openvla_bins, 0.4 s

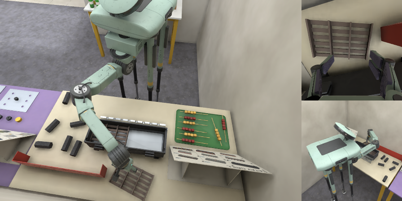R -132 355 834, -2 55 83, -93 -32 19, 92. Base. Camera 985, 2 -56 -83

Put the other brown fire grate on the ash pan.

146 166 131 128 134 136 195 128 128 128
